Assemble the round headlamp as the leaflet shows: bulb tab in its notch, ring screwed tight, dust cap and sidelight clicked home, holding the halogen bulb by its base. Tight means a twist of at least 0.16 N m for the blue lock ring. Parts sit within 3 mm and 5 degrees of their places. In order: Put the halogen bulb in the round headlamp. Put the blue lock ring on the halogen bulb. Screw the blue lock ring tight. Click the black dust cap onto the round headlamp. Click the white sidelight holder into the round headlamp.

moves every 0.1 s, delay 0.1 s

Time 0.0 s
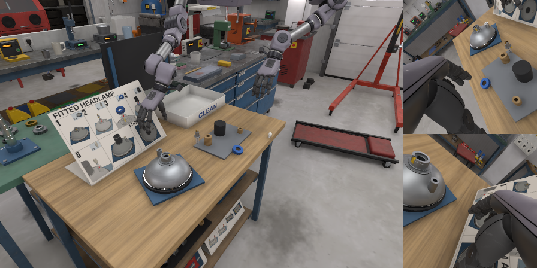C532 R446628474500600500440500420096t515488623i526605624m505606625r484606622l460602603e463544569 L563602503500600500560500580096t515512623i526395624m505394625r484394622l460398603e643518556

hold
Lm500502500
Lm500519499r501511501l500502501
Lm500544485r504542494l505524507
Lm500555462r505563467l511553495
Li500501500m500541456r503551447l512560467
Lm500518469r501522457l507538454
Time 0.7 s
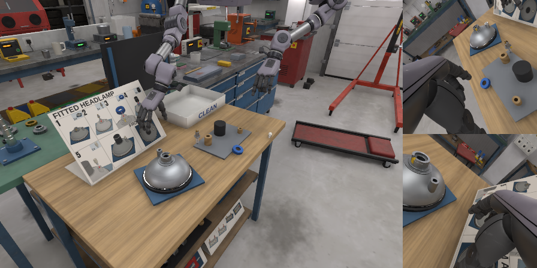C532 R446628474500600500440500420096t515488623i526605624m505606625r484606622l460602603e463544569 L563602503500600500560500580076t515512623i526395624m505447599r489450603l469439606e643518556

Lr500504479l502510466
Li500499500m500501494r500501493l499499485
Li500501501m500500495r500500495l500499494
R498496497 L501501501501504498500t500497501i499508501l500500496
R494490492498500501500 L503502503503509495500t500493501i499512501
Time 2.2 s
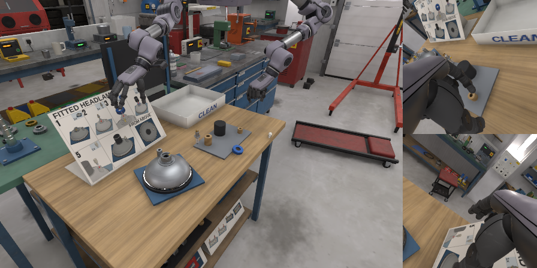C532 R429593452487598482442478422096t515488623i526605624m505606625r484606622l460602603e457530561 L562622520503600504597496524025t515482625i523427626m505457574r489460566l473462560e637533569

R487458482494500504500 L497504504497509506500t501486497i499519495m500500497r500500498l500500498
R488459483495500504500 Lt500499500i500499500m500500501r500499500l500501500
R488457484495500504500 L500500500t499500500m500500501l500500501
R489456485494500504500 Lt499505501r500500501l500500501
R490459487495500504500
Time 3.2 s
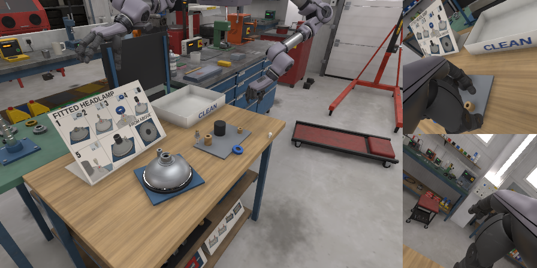C532 R418552437474590465446457428096t515488623i526605624m505606625r484606622l460602603e452513554 L560624521496600501599504513020t515478624i523429626m505457574r489460566l473463560e637533568

hold
hold
hold
B502501496
B509503485
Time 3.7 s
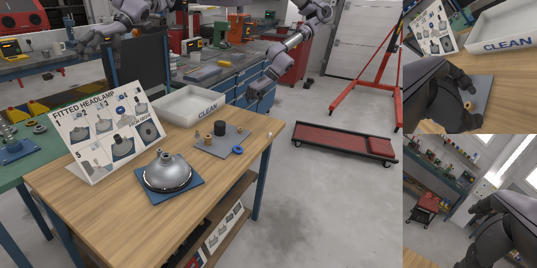C532 R418551437474590465446457428096t515488623i526605624m505606625r484606622l460602603e452512554 L560624521496600501599504513020t515478624i523429626m505457574r489460566l473463560e637533568

B518507470
B526510456
B532512446
B538513437
B541513432
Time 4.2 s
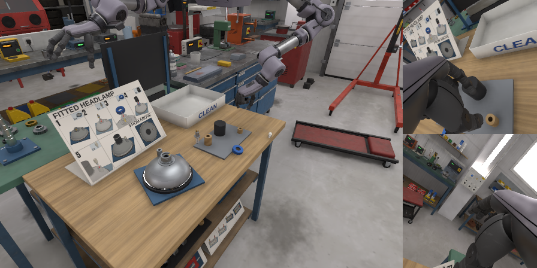C532 R389551442469590469436457437096t515488623i526605624m505606625r484606622l460602603e442512553 L542624504496600501600504498020t515478624i523429626m505457574r489460566l473463560e627533543

B543514428
B542514429
B538513434
B534512441
B528510453
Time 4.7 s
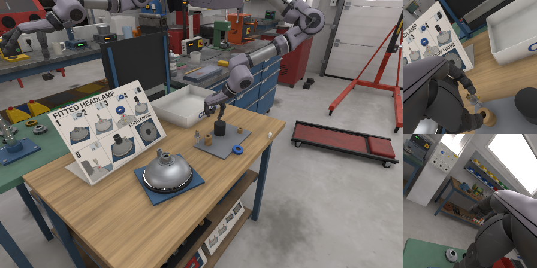C532 R341551461462590478422457456096t515488623i526605624m505606625r484606622l460602603e421512554 L505624481497600502596504472020t515478624i523429626m505457574r489460566l473463560e597533496

B521508465
B512504479
hold
hold
hold
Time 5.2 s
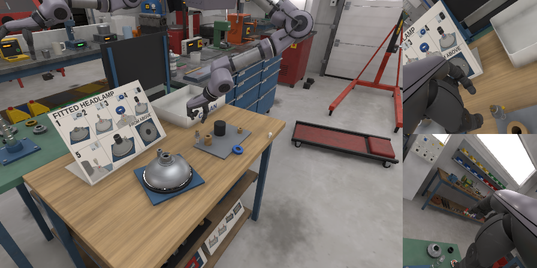C532 R326551471461590482418457463096t515488623i526605624m505606625r484606622l460602603e413512557 L491624476497600503593504463020t515478624i523429626m505457574r489460566l473463560e581533479

hold
hold
hold
L499510501
L498520503500501500500
L496524506
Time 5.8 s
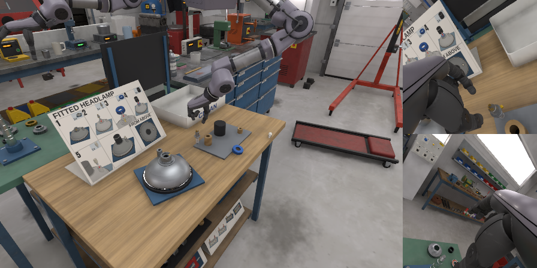C532 R326551471461590482418457463096t515488623i526605624m505606625r484606622l460602603e413512557 L491626475497600502593504463020t515478624i523429626m505457574r489460566l473463560e581535481

L496525505500501500500
L497523504
L498519503
L499515501
L499512501
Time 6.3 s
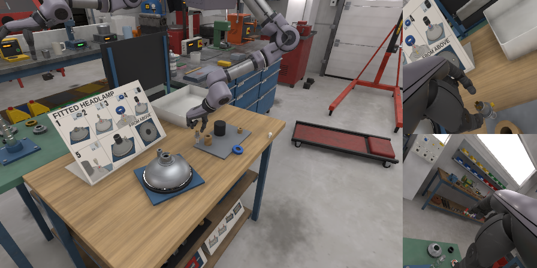C532 R326551471461590482418457463096t515488623i526605624m505606625r484606622l460602603e413512557 L490638478497600503592504462020t515478624i523429626m505457574r489460566l473463560e575547492

L500510500
L501509500
L500505500
hold
hold
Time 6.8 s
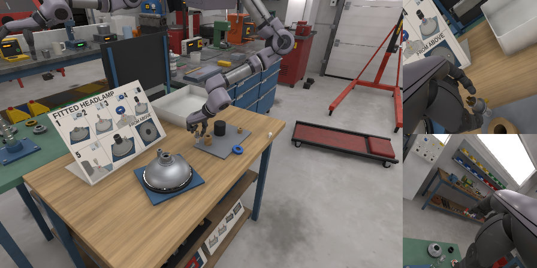C532 R326551471461590482418457463096t515488623i526605624m505606625r484606622l460602603e413512557 L490644478497600503592504462020t515478624i523429626m505457574r489460566l473463560e572551495

L500500500t500498500i500501500
Lt500494500i499505500
hold
Lt500495500i499505500
Lt500496500i499505500
Lt500496500i499505500
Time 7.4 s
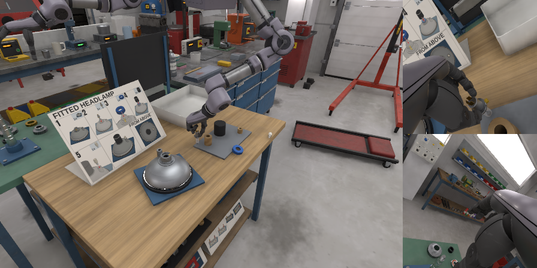C532 R326551471461590482418457463096t515488623i526605624m505606625r484606622l460602603e413512557 L489644478497600502592504462011t515472624i522435626m505457574r489460566l473463560e572551495

Lt500496500i499505500
Lt500496500i499505500
Lt500499500i500501500
Lt501495498i500506498m500500499r500500499l500500499
Lt501489496i499511495m500500497r500500497l500500497
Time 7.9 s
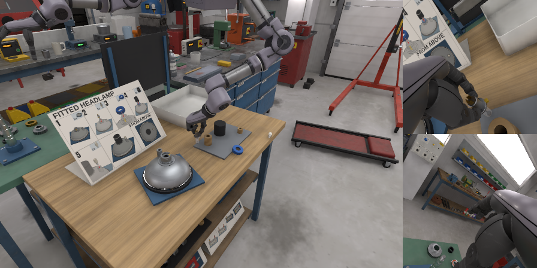C532 R326551471461590482418457463096t515488623i526605624m505606625r484606622l460602603e413512557 L489644478497600502592504462006t515469625i522439626m505457574r489460566l473463560e572551495

Lt502486495i499514494
Lm500500497r500500497l500500497
Lt503486496i499512496m500500497r500500497l500500498
Lm500500497l500500498
Lm500500497r500500497l500500498
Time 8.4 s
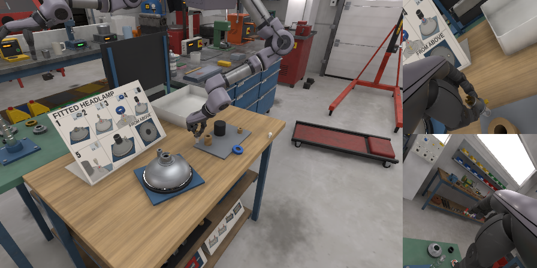C532 R326551471461590482418457463096t515488623i526605624m505606625r484606622l460602603e413512557 L490644478497600502592504462003t513467624i522441625m505456570r489460561l473462555e572551495

hold
Lt504488496i499513495m500500497r500499497l500499498
hold
L500498499500501500500m500500497r500499498l500499498
L498489495500503500500
L495478489500506500500
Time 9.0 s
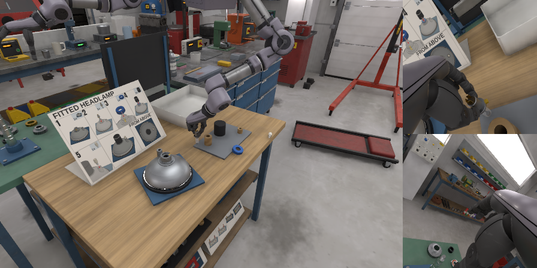C532 R326551471461590482418457463096t515488623i526605624m505606625r484606622l460602603e413512557 L489643478497600503592504461003t514467624i522441625m505456565r488459557l473461552e572551495

L489473476501509500500t503487496m500499499r500499499l500499499
L482472464501511500500
L478472457501511501500
L478474456501511501500
L478475455501511500500
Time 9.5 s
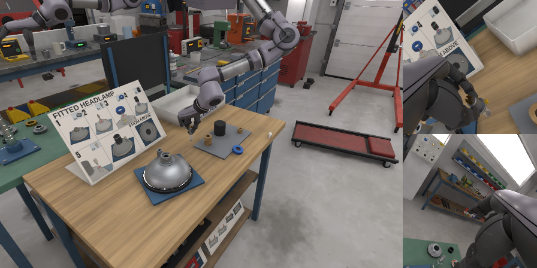C532 R326551471461590482418457463096t515488623i526605624m505606625r484606622l460602603e413512557 L482630464497600504584505447004t514467624i522441625m505456563r488458556l472460551e568542472

L478476456501510500500
L477478455501510500500
L477480454501511500500
L476483454501512500500
L478487456501512500500
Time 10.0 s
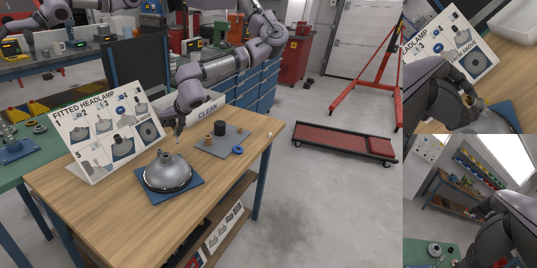C532 R326551471461590482418457463096t515488623i526605624m505606625r484606622l460602603e413512557 L470617439497600506572506431004t514467624i522441625m505455563r488458556l472460551e551541455

L482495465501511500500
L488504477500510500500
L494506489500506500500
hold
hold
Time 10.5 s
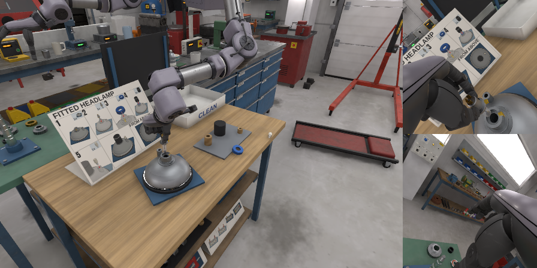C532 R326551471461590482418457463096t515488623i526605624m505606625r484606622l460602603e413512557 L461615423497600509558509419004t514467624i522441625m505455563r488458556l472460551e527547453

L501501501499500499500t505487496i499513495m500499499r500499500l500499500
hold
hold
hold
hold
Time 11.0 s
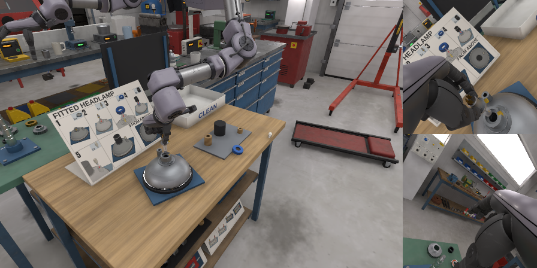C532 R326551471461590482418457463096t515488623i526605624m505606625r484606622l460602603e413512557 L462615423498600508557508419005t515467624i522441625m505455562r488457556l472460551e527548453

L500506500500503501500
L501513499499505502500
L500517500
L500518500500501500500
L500518500
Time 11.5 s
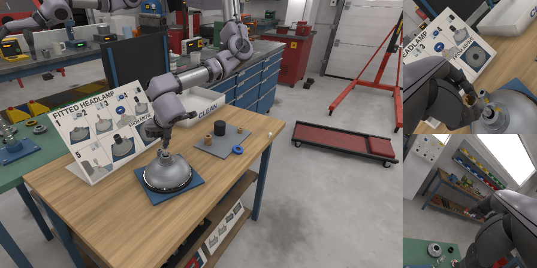C532 R326551471461590482418457463096t515488623i526605624m505606625r484606622l460602603e413512557 L462620423497600508554508416005t515467624i522441625m505455562r488457556l472460551e524550454

L500517500
L500514500t502487496
L500510500
L500507500
L500506500
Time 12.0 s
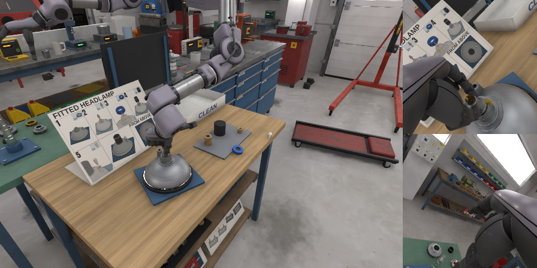C532 R326551471461590482418457463096t515488623i526605624m505606625r484606622l460602603e413512557 L462628423497600508554509416005t515467624i522441625m505455562r488457556l472460551e517552456

hold
hold
hold
Lt502494499i500507498
Lt501500500i500500501
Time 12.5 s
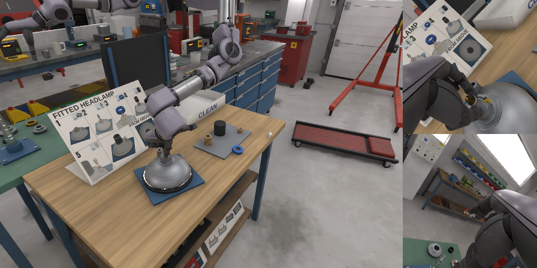C532 R326551471461590482418457463096t515488623i526605624m505606625r484606622l460602603e413512557 L462629423497600508554508416005t514467624i522441625m505455562r488457556l472460551e516552457

L500501500t500501500i500499500
hold
Lt500502500i500500499
Li500500499
Lt500507500i501496499m500500501
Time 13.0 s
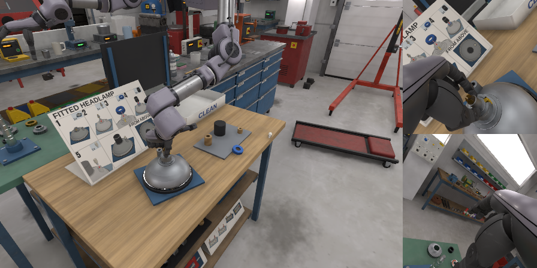C532 R326551471461590482418457463096t515488623i526605624m505606625r484606622l460602603e413512557 L462629423497600508554508416007t515468623i522438626m505455562r488457556l472460551e516552457

Lt500510501i501493500m500501505r500502504l500502504
Lt500511501m500502507r500503507l500501504
Lt500510501m500502507l500501504
L500494500t500501500i500499500m500500506r500501505l500501504
L500484499t500498500m500500505r500500503l500501504
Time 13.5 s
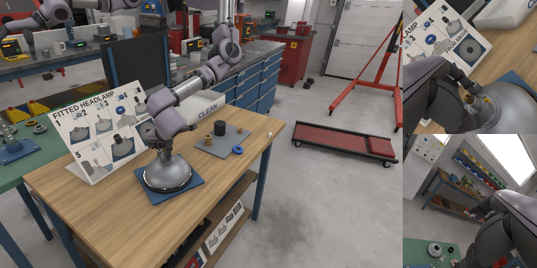C532 R326551471461590482418457463096t515488623i526605624m505606625r484606622l460602603e413512557 L462629423497600508554508416020t515479624i522431625m505457570r489460563l473461555e516552457

L507484503501501501500t500501500i500496500r500500503l500501503
L519495511502503504500t500506500i501493500l500501502
L531507519503503505500t500510500i501490500
L540514523503503505500t500511500i501489500
L544517525503502505500t500510500i501491500
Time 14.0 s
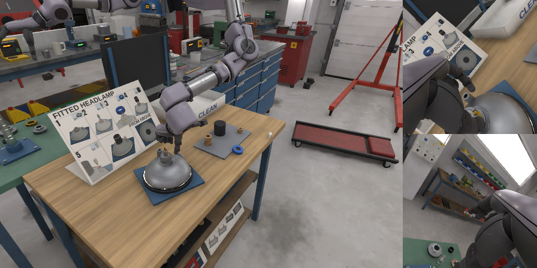C532 R326551471461590482418457463096t515488623i526605624m505606625r484606622l460602603e413512557 L471627429492599511550513414030t515485624i523422625m505457574r489460566l473463559e530550456

L545517525502501504500
L544516524502501503500
L544516524502501503500i500499500
L544515525502500503500
L544514524501500503500
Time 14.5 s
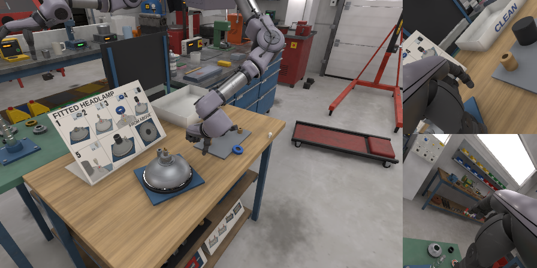C532 R326551471461590482418457463096t515488623i526605624m505606625r484606622l460602603e413512557 L496636442486598514547519414042t515493624i524415625m505457574r489460566l473463559e552544459

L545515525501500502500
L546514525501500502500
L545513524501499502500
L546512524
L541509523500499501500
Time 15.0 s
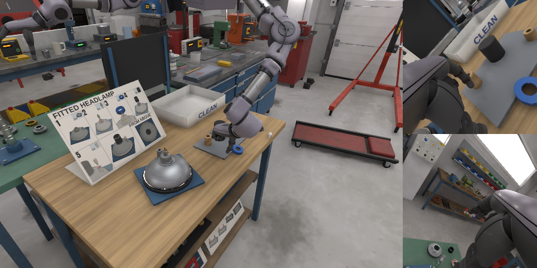C532 R326551471461590482418457463096t515488623i526605624m505606625r484606622l460602603e413512557 L521643456482597515547522415042t515493624i524415625m505457574r489460566l473463559e565538464

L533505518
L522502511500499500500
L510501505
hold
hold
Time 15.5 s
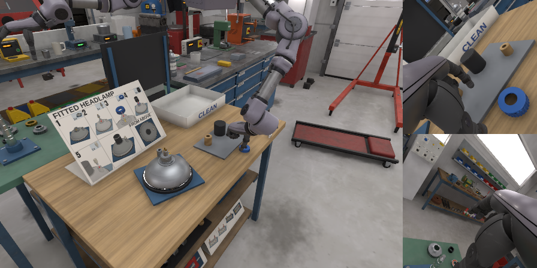C532 R326551471461590482418457463096t515488623i526605624m505606625r484606622l460602603e413512557 L533646463480597515548522415042t515493624i524415625m505457574r489460566l473463559e572534467

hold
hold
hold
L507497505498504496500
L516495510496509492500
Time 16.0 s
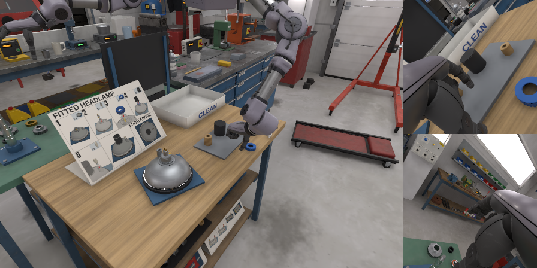C532 R326551471461590482418457463096t515488623i526605624m505606625r484606622l460602603e413512557 L533645463481597515548522415042t515493624i524415625m505457574r489460566l473463559e572534467

L525499516493512491500
L529505519491513491500
L524507517491512492500
L515505511492509495500
L507503505495505498500
